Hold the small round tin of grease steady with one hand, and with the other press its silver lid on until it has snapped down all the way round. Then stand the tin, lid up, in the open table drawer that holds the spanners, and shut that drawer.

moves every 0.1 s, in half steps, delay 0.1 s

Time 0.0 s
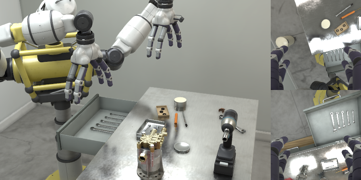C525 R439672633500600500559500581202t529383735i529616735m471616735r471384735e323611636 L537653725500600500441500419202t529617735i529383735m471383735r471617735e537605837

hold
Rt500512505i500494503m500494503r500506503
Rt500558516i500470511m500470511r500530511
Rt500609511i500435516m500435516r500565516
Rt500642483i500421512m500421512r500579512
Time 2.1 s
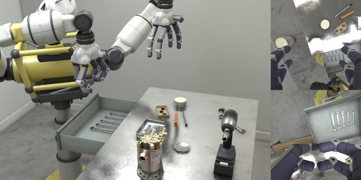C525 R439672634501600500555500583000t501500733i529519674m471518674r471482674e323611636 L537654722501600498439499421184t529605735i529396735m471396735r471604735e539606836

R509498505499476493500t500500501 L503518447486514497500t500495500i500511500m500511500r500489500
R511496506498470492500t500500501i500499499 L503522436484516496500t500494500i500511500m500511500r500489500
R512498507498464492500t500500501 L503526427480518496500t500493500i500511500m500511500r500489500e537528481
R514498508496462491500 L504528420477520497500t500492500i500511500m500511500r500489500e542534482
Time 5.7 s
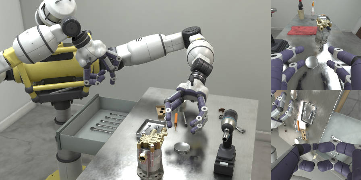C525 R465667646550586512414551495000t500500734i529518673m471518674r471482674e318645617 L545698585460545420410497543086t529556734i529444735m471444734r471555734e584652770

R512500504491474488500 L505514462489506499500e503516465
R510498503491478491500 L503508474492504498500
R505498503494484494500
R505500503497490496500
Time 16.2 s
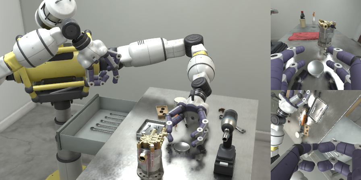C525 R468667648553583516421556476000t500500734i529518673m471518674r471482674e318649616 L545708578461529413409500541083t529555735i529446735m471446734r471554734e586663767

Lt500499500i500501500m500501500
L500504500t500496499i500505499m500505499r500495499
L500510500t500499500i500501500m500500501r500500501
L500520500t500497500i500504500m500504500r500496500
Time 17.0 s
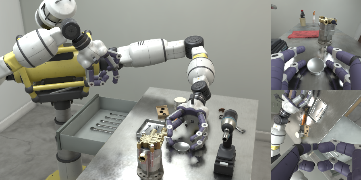C525 R468667647553583516420556476000t500500734i529518673m471518674r471482674e318649616 L545713578461529413409500541078t529552735i529448735m471448735r471552735e586665767

hold
hold
Lt500494499i500505500m500505500r500495500
hold
Lt500494500i500505500m500505500r500495500
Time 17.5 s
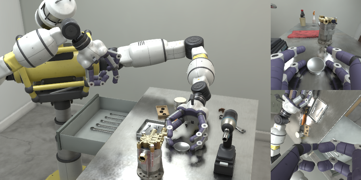C525 R467667648553583516421556476000t500500734i529518673m471518674r471482674e318649616 L545713578461529413409500541071t529548734i529452735m471450735r471550735e586666767

Lt500499500i500501500m500502500r500499500
L500502500t500498500i500504499m500506499r500495499
Lt500496498i500507498m500509498r500491498
Lt500496499
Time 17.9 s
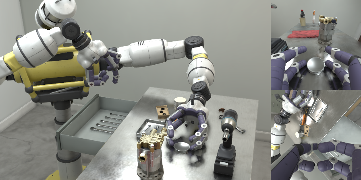C525 R467667647553583516421556476000t500500734i529518673m471518674r471482674e318649616 L545713578461529413409500541066t529545734i529455734m471451735r471549735e586666767

Lt500496499i500506499m500510498r500490498
hold
hold
hold
Lt500504501i500494502m500504500r500495500
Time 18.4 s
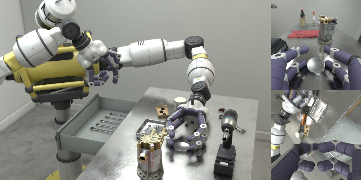C525 R467667647553583516421556476000t500500734i529518673m471518674r471482674e318649616 L545713578461529413409500541054t529541733i529462733m471452734r471549734e586666767

Lm500505500r500494500
Lt500503501m500506500r500493500
Lm500507500r500492500
Lm500508499
Lm500509499r500491499
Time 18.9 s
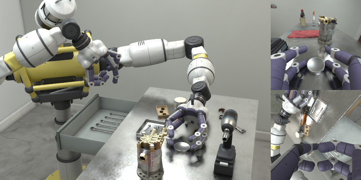C525 R467667648553583516421556476000t500500734i529518673m471518674r471482674e318649616 L545713578461529413409500541063t529544734i529456735m471452735r471549736e586666767

L500502500r500490498
L500500500m500510499r500489498
Lm500511499
Lm500511498r500488498
Lm500512498r500487497
Lm500513497
L500498500r500486497
L500494500m500514497r500486497
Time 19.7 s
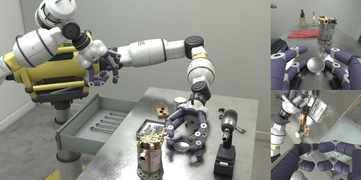C525 R467667647553583516421556476000t500500734i529518673m471518674r471482674e318649616 L545713578461529413409500541063t529544734i529456735m471452736r471548735e586666767

L500486500m500514497r500485497
L500480504m500513497r500485496
L503474506m500511497
L502468508m500503499r500495498
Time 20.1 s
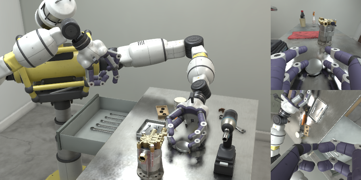C525 R467667647553583516421556476000t500500734i529518673m471518674r471482674e318649616 L545710579461529413409500541063t529544734i529456735m471465733r471535732e586664768

L499474506m500493502r500508502
Lm500490502r500511503
L500498500m500491502r500510503
Lm500495501
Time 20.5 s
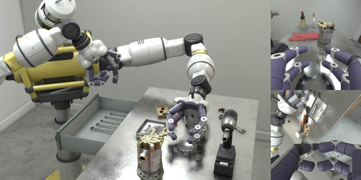C525 R467667647553583516421556476000t500500734i529518673m471518674r471482674e318649616 L545706580461530413409500541063t529544734i529456735m471459734r471541734e586662769

hold
L500500500r500501500
Lt500506500i500494500m500493500r500507500
L501502498t500509500i500490500m500490500r500510500
L504504497499500502500
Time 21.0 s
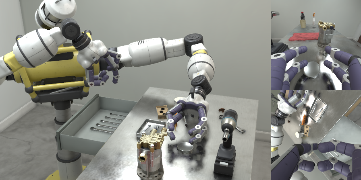C525 R468667647553583516421556476000t500500734i529518673m471518674r471482674e318649616 L545706580461529413409500541065t529545734i529455735m471455735r471545735e586663769

L509508496497500501500
L514512496497500501500
L514514496496500503500
L513514498496500503500
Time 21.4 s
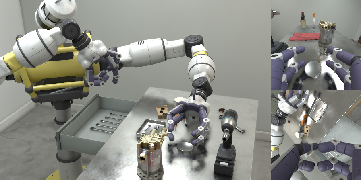C525 R467667647553583516421556476000t500500734i529518673m471518674r471482674e318649616 L547707579461528412409500541081t529553734i529446735m471447735r471553735e586666769

L510516499
L505516498
L504518497
L503520499
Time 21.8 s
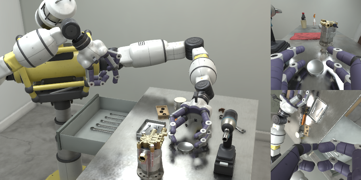C525 R467667647553583516421556476000t500500734i529518673m471518674r471482674e318649616 L549711578460527412409500541081t529553734i529446735m471447735r471553735e587669768

L500516500
L498510499
hold
L500502500
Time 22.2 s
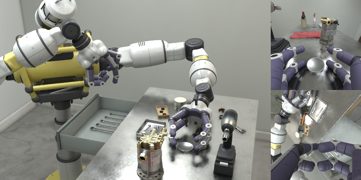C525 R467667648553583516421556476000t500500734i529518673m471518674r471482674e318649616 L549713578461526412409500541081t529553734i529446735m471446735r471553735e587670768

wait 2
Lt500498500i500503500m500503500r500497500
Lt500496500i500506499m500506499r500494499
L500500500r500494499
Lt500496499i500505499m500506499r500494499
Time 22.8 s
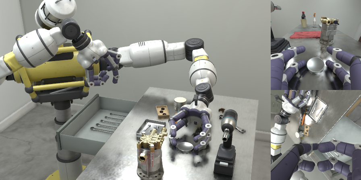C525 R467667647553583516421556476000t500500734i529518673m471518674r471482674e318649616 L549713578461526412409500541075t529551734i529450734m471449734r471550734e587670768

Lt500497500i500504500m500505500r500495500
Lt500497500i500504500m500505500r500495500
Lt500498500m500505500
hold
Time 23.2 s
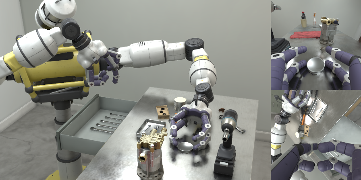C525 R467667647553583516421556476000t500500734i529518673m471518674r471482674e318649616 L549713578461526412409500541066t529547734i529455734m471451734r471548734e587670768

Lm500505499
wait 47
L500498500
L500494500
L500492500
Lr500496499
Lt500497500i500503500m500505500r500494499
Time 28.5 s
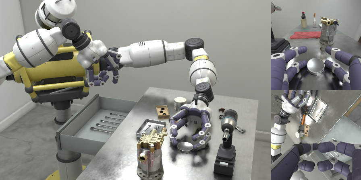C525 R467667647553583516421556476000t500500734i529518673m471518674r471482674e318649616 L549712578461526412409500541065t529546734i529456734m471453734r471547734e587669768

hold
Lm500505500
L500500500497500501500m500503500r500497500
L502502501t500503500i500496500m500500499r500501500
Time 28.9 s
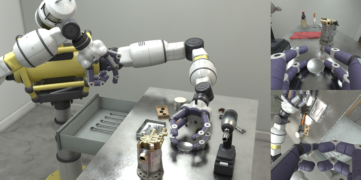C525 R467667647553583516421556476000t500500734i529518673m471518674r471482674e318649616 L549712578461526412409500541060t529543734i529458734m471455734r471544734e587669768

L502506501497500501500t500506501i500492501m500495500r500506501
L500506500497500501500t500507501i500491501m500494501r500507501
L500508500m500494501r500506501
L502506501r500503500
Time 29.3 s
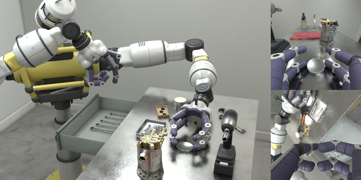C525 R467667647553583516421556476000t500500734i529518673m471518674r471482674e318649616 L549713578460524411409500541073t529549735i529451734m471451735r471549735e587671769

L502502501
hold
L500502500
Lt500495500i500505500m500505500r500495500
hold
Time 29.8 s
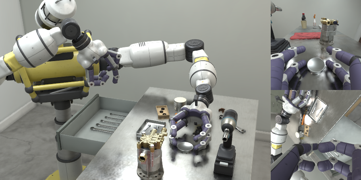C525 R467667647553583516421556476000t500500734i529518673m471518674r471482674e318649616 L549713578460524411409500541076t529550735i529450734m471449735r471551735e587672769

Lt500495500i500505500m500506500r500495500
Lt500495500i500505500m500501500r500499500
Lt500498499i500502499m500504499r500497499
Lt500495499i500507499m500510498r500490498
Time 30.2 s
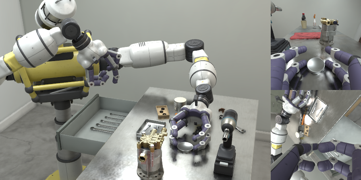C525 R467667647553583516421556476000t500500734i529518673m471518674r471482674e318649616 L549713578460524411409500541062t529543735i529456734m471452735r471549735e587672769

Lt500492497i500513497m500517496r500483496
Lt500489497i500516496m500520495r500479495
Lt500493498i500511497r500481496
Lt500499500i500502499m500516496r500484497
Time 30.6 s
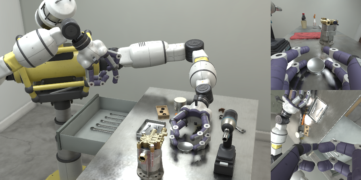C525 R467667647553583516421556476000t500500734i529518673m471518674r471482674e318649616 L549713578460524411409500541039t529534732i529470731m471453734r471547734e587672769

Lt500509503i500487504m500506500r500494500
Lm500507500r500493500
Lm500508500r500492500
L500496500m500509499r500490500
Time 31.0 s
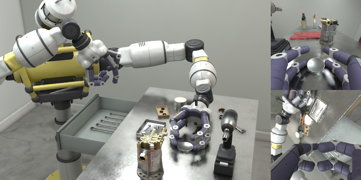C525 R467667647553583516421556476000t500500734i529518673m471518674r471482674e318649616 L549713578460524411409500541056t529541734i529460734m471453735r471547735e587672769

L500492500m500510499r500489499
Lm500511498r500488498
Lm500512498r500489498
Lm500510498r500491498
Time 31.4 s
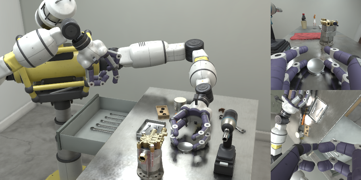C525 R467667647553583516421556476000t500500734i529518673m471518674r471482674e318649616 L549712578460524411409500541058t529542734i529458734m471456735r471543735e587671769

Lm500510498
L500502500t500506500i500494500m500503498r500497498
L498502499503500499500t500509500i500491500m500499498r500502498
L499502497508500498500m500497498r500503498
L497502496511500497500m500496499r500505499
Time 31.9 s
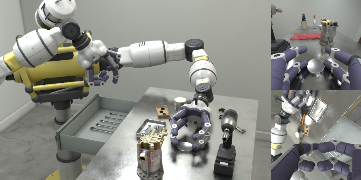C525 R468667647553583516421556476000t500500734i529518673m471518674r471482674e318649616 L549712578460525412409500541071t529548734i529452735m471456734r471543734e587669768

L497502496509500496500m500496500r500505500
L497504496509500496500m500496501r500504501
L501506498509500496500m500497501r500503501
L499502497506500497500m500498501r500502501
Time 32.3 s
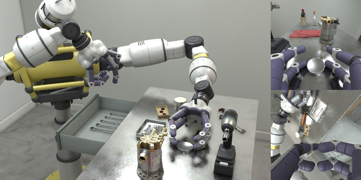C525 R468667647553583516421556476000t500500734i529518673m471518674r471482674e318649616 L549713578461531413409500541075t529550734i529450735m471452734r471548734e586665767

hold
L501500498
Lt500495500i500505500m500505500r500495500
hold
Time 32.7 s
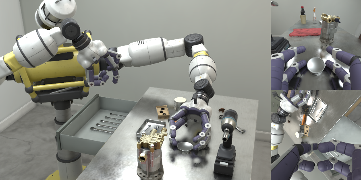C525 R468667647553583516421556476000t500500734i529518673m471518674r471482674e318649616 L549713578462534414409500541076t529550734i529450735m471450734r471550734e586662765

Li500505500r500495500
Lt500500499i500501500r500497500
Lt500498500i500505499m500507499r500493499
Lt500495499i500508498m500511498r500489498
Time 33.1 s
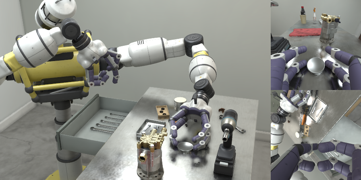C525 R467667647553583516421556476000t500500734i529518673m471518674r471482674e318649616 L549713577462534414409500541066t529546734i529455734m471453735r471548735e586662765

Li500508498r500489497
hold
Lt500502501i500495502m500503500r500497500
R498500499 L497500496t500503501
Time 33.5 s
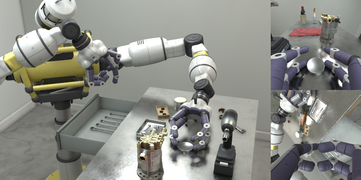C525 R467667647553583516421556476000t500500734i529518673m471518674r471482674e318649616 L549713577462534414409500541054t529541733i529462733m471453735r471546734e586662765

R494500499 L493500492m500504499r500496500
R488500496 L489500483m500505499
R484500496 L486500476i500499500m500506499r500494500
R480500496 L480500469
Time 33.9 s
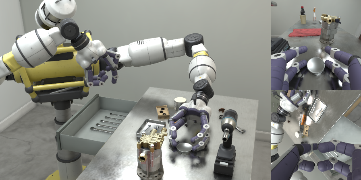C525 R465667647553583516421556476000t500500734i529518673m471518674r471482674e316650615 L547713574461534414409500541062t529544734i529456735m471453735r471547735e585660762

R475500496 L478502465m500506499r500494499
R473500495 L477502463m500507499r500493499
R473500492 L476502464
R472500494 L470502470m500508499
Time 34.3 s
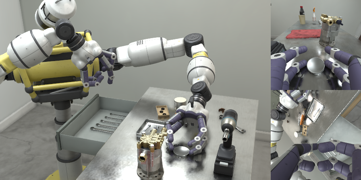C525 R461667646554583516421556476000t500500734i529518673m471518674r471482674e313650614 L543713568461534414409500541063t529544734i529456735m471453735r471546735e584659756

R472500494 L463502476m500509499r500492498
R472500494 L455500482
R472500494 L449500489m500510499
R473500495 L447500497m500510498r500492498
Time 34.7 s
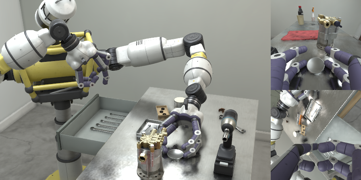C525 R455667645554583516421556476000t500500734i529518673m471518674r471482674e307652613 L535713563462534414409500541063t529544734i529456735m471453735r471546735e583656749

R473500495 L444502502m500511498
R477502497 L443502508r500491498
R481502497 L442502514m500511498
R488500496 L440502518m500512497
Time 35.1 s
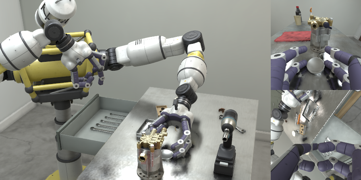C525 R449667644554583516421556476000t500500734i529518673m471518674r471482674e301653612 L522713564462534414408500540063t529544734i529456735m471454735r471545735e581651746

R493500496 L444502520
L448502520m500512497r500491498
L457502516
L468504512m500512498
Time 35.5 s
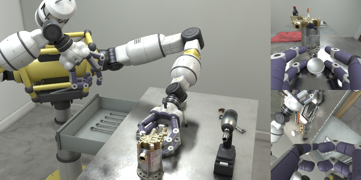C525 R448667643554583516421556476000t500500734i529518673m471518674r471482674e301653611 L511713568463534414408501540063t529544734i529456735m471455734r471545734e579646746

L477504508
Lr500490499
R500500500 L497504501
hold
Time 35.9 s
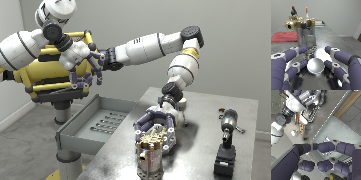C525 R448667643553583516421556476000t500500734i529518673m471518674r471482674e301653612 L508712569462534414409501540063t529544734i529456735m471455735r471545735e579645746

Lr500490498
L500504500502500501500
L494504503502498501500
L486504506502494501500
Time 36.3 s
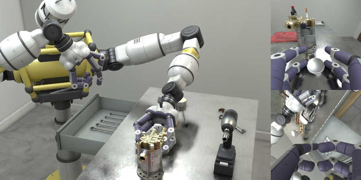C525 R448667643553583516421556476000t500500734i529518673m471518674r471482674e301653612 L508712569462534414409500541063t529544734i529456735m471455735r471545735e579645746

L471504512500492500500
L457504516500490500500
L447506522502490501500
L442504523502492501500
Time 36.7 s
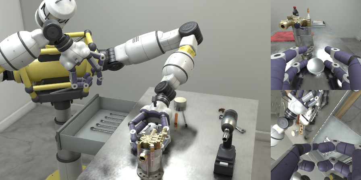C525 R448667643553583516421556476000t500500734i529518673m471518674r471482674e301653612 L501712572468534411406500534063t529544734i529456735m471455735r471544735e575636743

L439506524
L439506524m500512497
L439506524
L437506525
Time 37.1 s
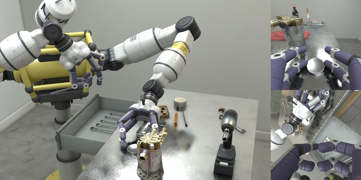C525 R448667643553583516420556476000t500500734i529518673m471518674r471482674e301653612 L490712576470534411405501532063t529544734i529456735m471455735r471544735e571630740

L437506525
L437506525
L437506525
L440506522
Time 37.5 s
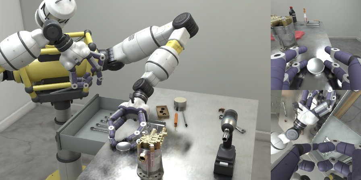C525 R448667643553583516420556476000t500500734i529518673m471518674r471482674e301653612 L478712581470534411405501532063t529544734i529456735m471456734r471544735e567623735

L446506521
L449506518
L457506516e488494480
L465506515
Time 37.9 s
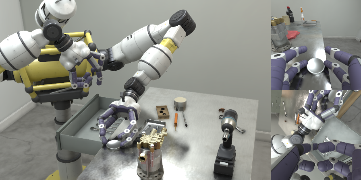C525 R448667643553583516420556476000t500500734i529518673m471518674r471482674e301653612 L466712586470534411405501532063t529544734i529456735m471456734r471544735e561618729

L474506511
L480506507
hold
Lr500491498
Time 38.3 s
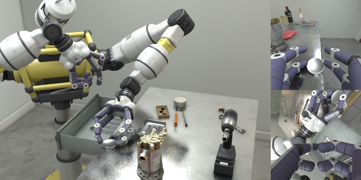C525 R448667643553583516421556476000t500500734i529518673m471518674r471482674e301653612 L462712587470534411405501532063t529544734i529456735m471456734r471544735e559617727

hold
hold
L499506502499502502500t500507500i500493500m500504498r500499498
L501506503m500503499r500501498
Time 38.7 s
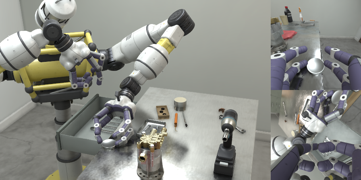C525 R448667643553583516421556476000t500500734i529518673m471518674r471482674e301653612 L462712587470534411405501532063t529544734i529456735m471456734r471544735e559617727

L504504502496502503500m500501499r500502498
L502504501495502502500m500500499r500502499
L501508503490502497500m500499500
L498510504487504491500m500498500r500502500
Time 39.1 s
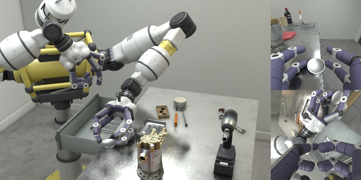C525 R448667643553583516421556476000t500500734i529518673m471518674r471482674e301653612 L462713588468531410406501533077t529551734i529449735m471455733r471548733e562621728

L495512504484504487500m500497501r500501501
L498512504486504488500m500497500r500501501
L499510502490502493500m500497500
L500506500r500500501
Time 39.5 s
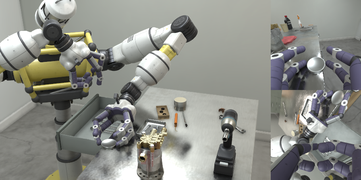C525 R448667643553583516421556476000t500500734i529518673m471518674r471482674e301653612 L461715589469524408407513535077t529551734i529449735m471451734r471551734e564626724

Lm500498501r500500501
L500502500m500498501
Lt500496500i500505500m500504501r500495500
hold
Lt500496500i500505500m500505500r500495500
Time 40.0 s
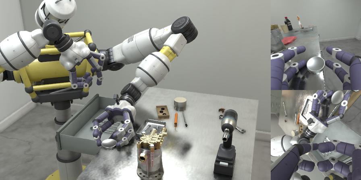C525 R448667643553583516421556476000t500500734i529518673m471518674r471482674e301653612 L461715589469524408407514535073t529549734i529451735m471450735r471549735e564626724

Lt500500501i500501499m500502499r500499499
Lt500498500i500504499m500506499r500495499
Lt500496499i500507498m500509498r500492498
Lr500491499
Lt500496499i500506499m500511498r500490499
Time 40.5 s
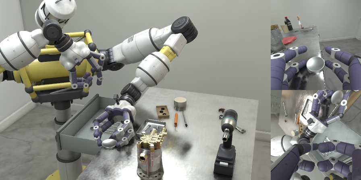C525 R448667643553583516421556476000t500500734i529518673m471518674r471482674e301653612 L461715589469524408407514535064t529545734i529457734m471450735r471547734e564626724

Lr500491499
hold
hold
L500500500t500502501i500494502m500505500r500498500
Lm500506500r500497500
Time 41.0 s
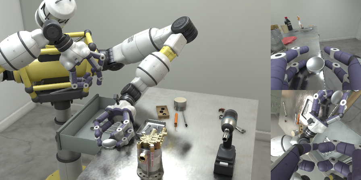C525 R448667643553583516421556476000t500500734i529518673m471518674r471482674e301653612 L461715589469524408407514535054t529542733i529462733m471451735r471547735e564626724

Lt500502501m500508500
L500498500m500509499r500495499
L504494497i500499500m500509499r500494499
L506492497m500510499e508506511
